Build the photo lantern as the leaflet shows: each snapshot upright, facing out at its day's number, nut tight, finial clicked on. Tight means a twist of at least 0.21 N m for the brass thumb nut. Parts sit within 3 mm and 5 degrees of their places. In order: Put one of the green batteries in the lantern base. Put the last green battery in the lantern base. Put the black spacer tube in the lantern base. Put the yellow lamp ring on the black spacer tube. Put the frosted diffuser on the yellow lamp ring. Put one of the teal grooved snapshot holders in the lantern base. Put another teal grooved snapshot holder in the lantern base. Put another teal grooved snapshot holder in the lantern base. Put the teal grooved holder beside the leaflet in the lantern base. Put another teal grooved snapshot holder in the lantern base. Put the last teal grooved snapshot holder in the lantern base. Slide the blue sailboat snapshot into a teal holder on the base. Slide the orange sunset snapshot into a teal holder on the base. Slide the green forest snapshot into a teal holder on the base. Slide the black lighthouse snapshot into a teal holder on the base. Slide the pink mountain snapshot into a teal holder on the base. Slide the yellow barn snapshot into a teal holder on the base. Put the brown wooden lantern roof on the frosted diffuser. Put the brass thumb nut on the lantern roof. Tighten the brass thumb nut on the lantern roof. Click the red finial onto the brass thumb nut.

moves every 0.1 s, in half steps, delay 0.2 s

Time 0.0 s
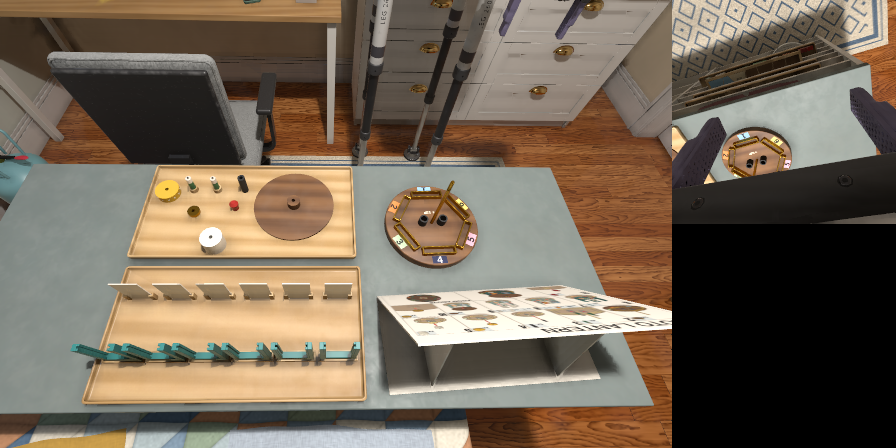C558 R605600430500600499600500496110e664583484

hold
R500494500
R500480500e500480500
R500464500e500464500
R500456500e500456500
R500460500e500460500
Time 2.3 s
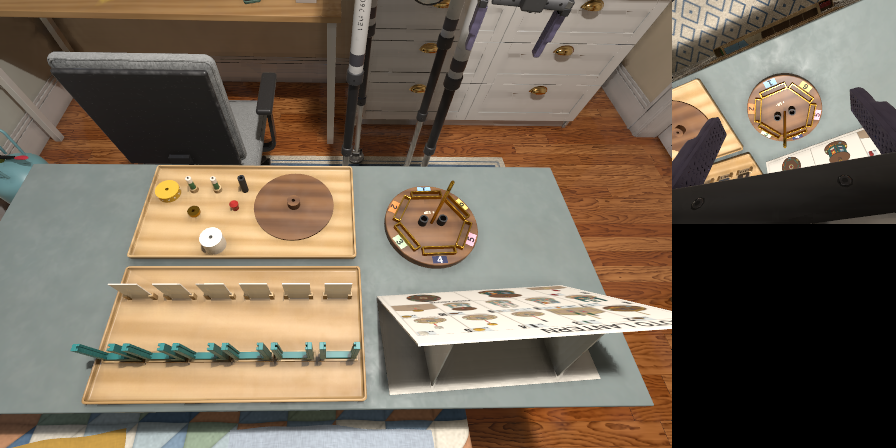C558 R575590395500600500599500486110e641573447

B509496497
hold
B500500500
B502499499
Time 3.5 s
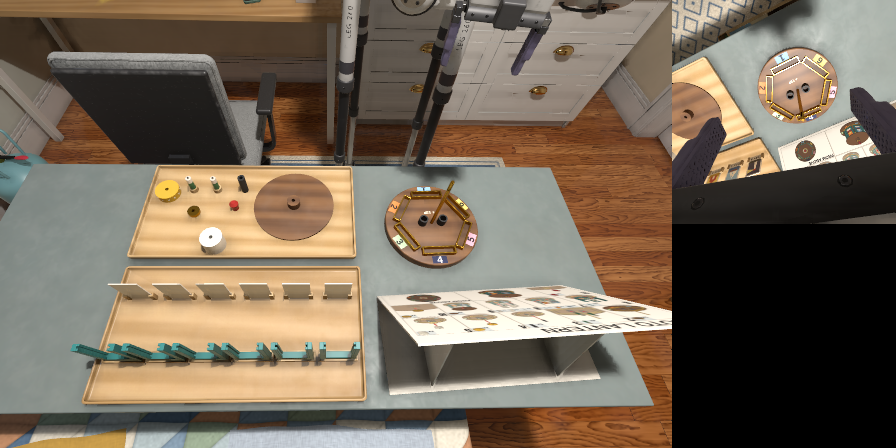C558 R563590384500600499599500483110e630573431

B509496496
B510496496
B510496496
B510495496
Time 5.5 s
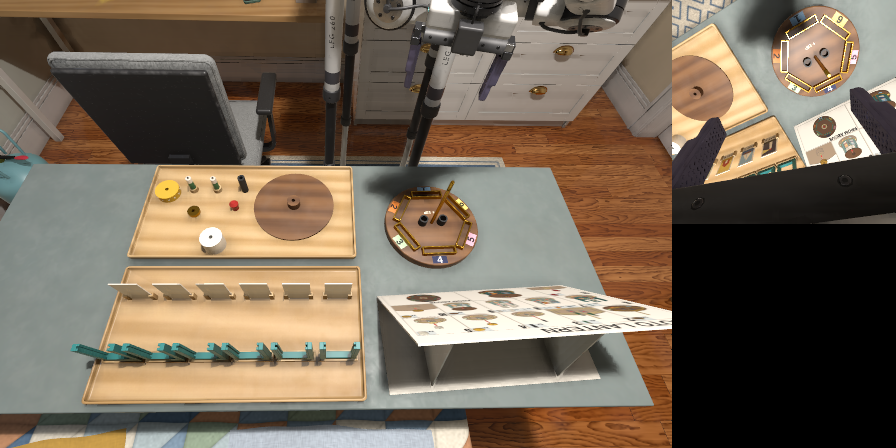C558 R546590368500600499598500478110e614573411

hold
hold
hold
B501499500
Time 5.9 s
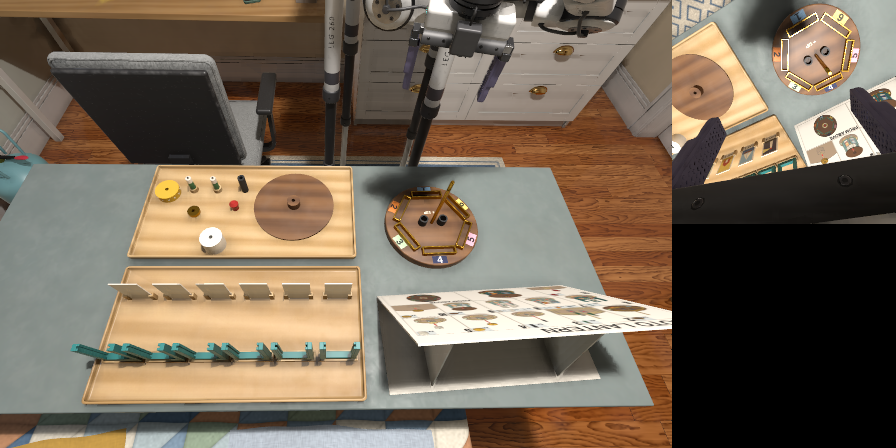C558 R546590368500600499598500478110e614573410

B502499499
B503499499
B503499499
B504498499
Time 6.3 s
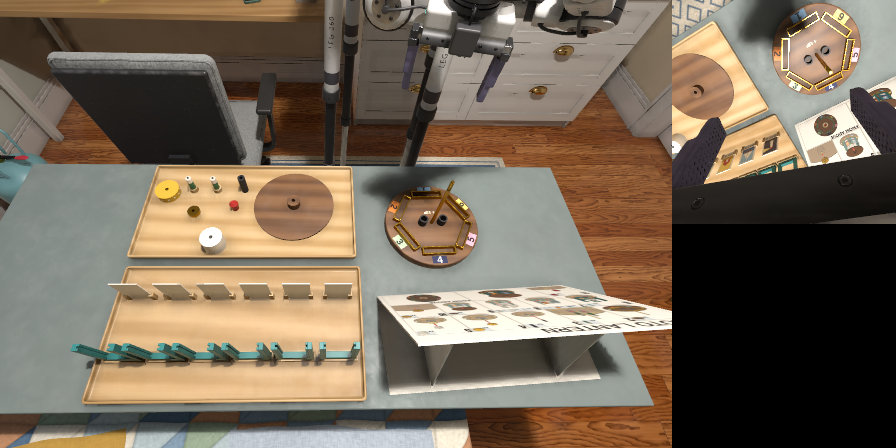C558 R545590367500600499598500478110e613573410

B504498498
B504498498
B504498498
B505498498
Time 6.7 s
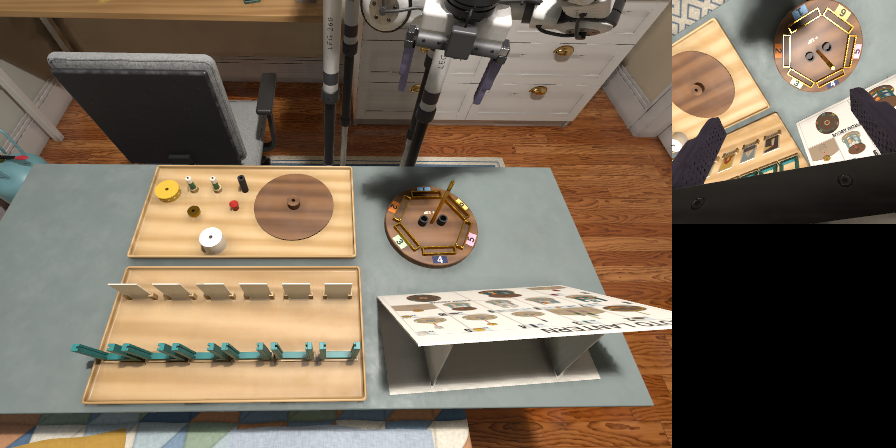C558 R543590366500600499597500478110e612573408

B505498498
B505498498
B505498498
B505498498
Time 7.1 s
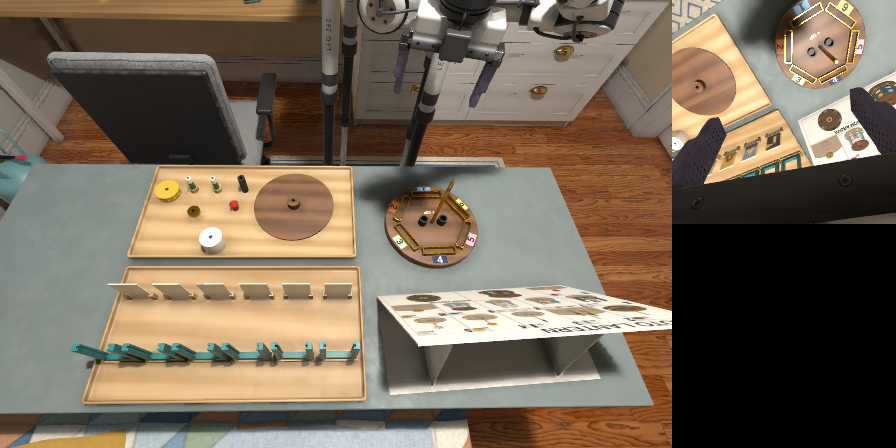C558 R541590364500600499597500477110e610573406

B505498498
B505498498
B504498499
B504498499
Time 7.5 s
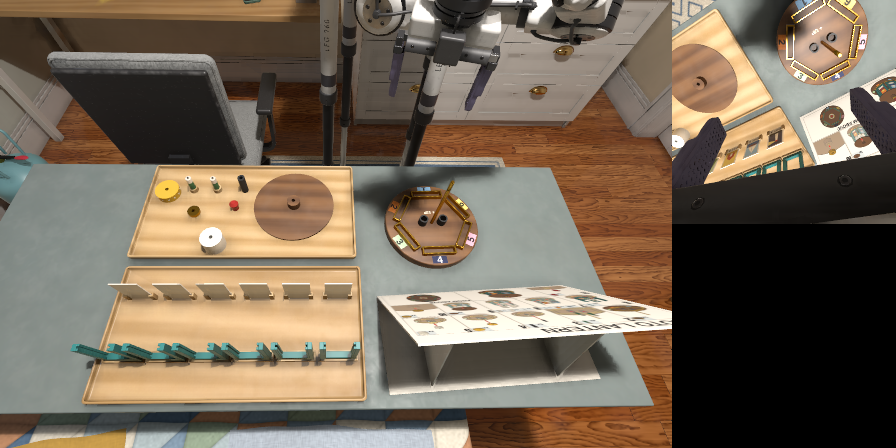C558 R539590362500600499597500476110e608573404

B504498498
B504498498
B504499499
B504499499
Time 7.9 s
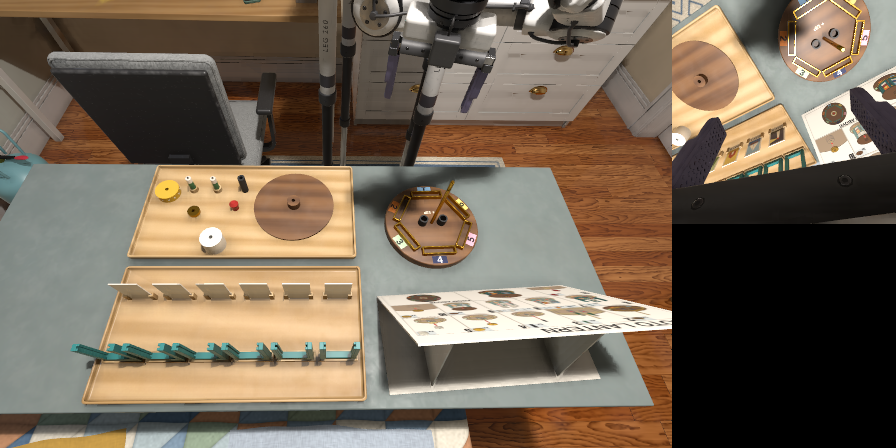C558 R537590361500600499597500476110e607573402

B497501501
B490503504
B488504505
hold
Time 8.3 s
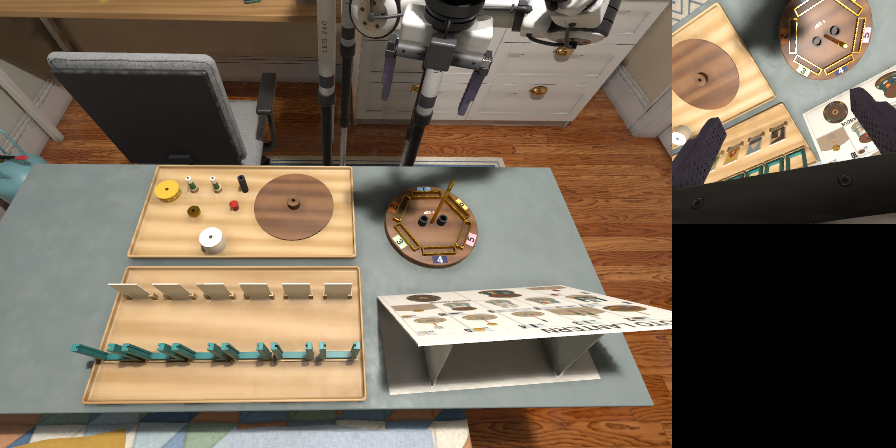C558 R537590360500600500597500476110e606573401

hold
hold
hold
hold
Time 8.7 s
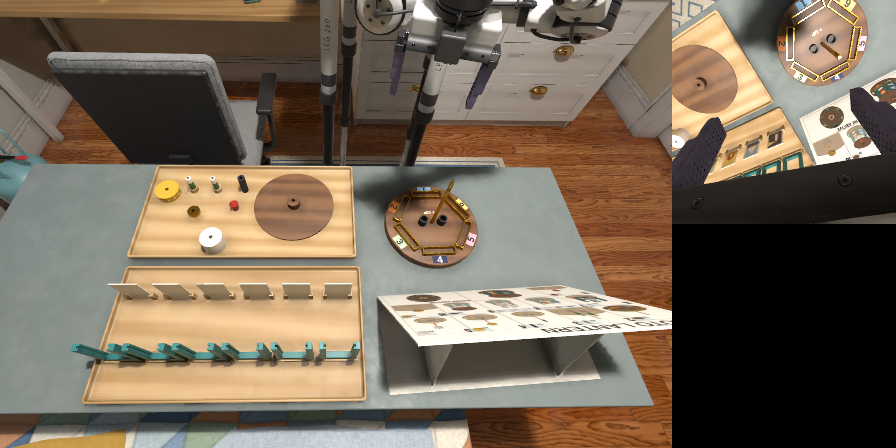C558 R540590363500600499597500477110e609573405

hold
hold
hold
hold
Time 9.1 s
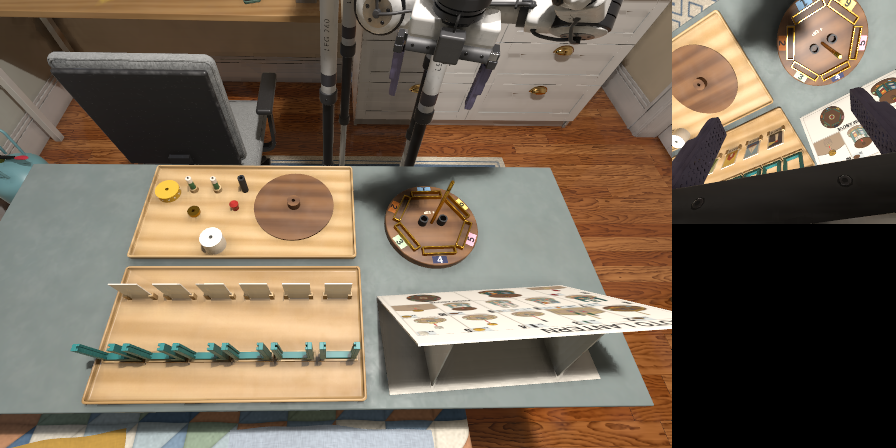C558 R540590363500600499597500477110e608573405

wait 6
B499501501
B497501501
B495502502
B495502502
B501500500 E501500
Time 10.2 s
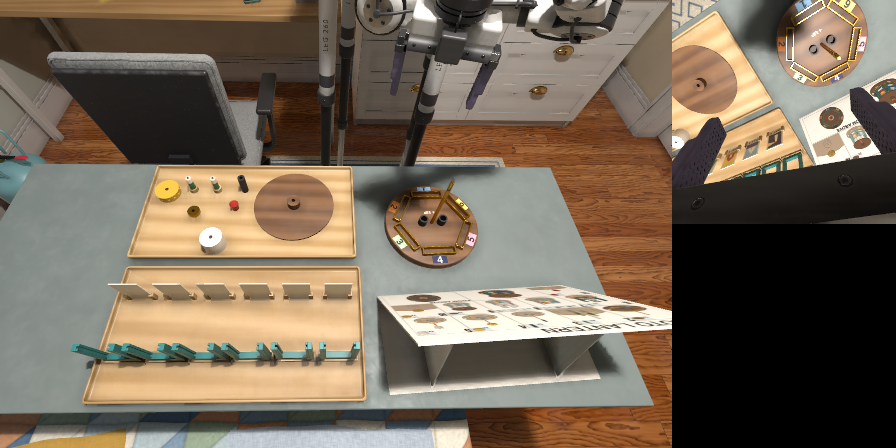C558 R540590364500600500597500477110e609573405

E517505
E544513
E573522
E588527
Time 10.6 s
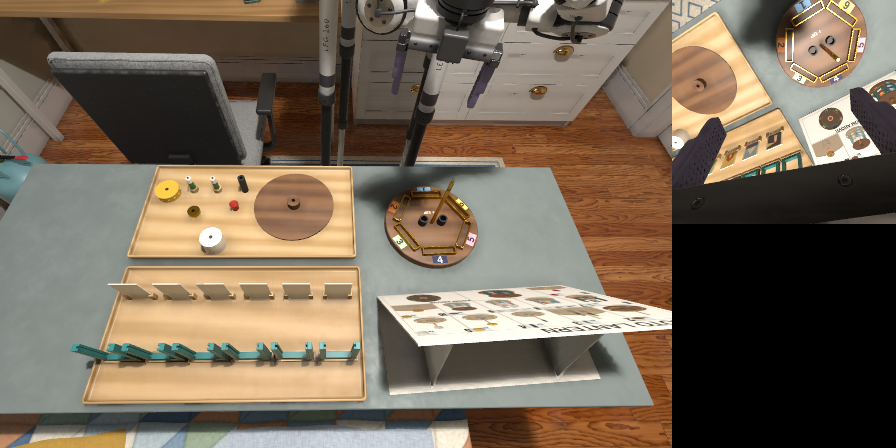C558 R540590363500600500597500477110e609573406

E579524
E552516
hold
hold
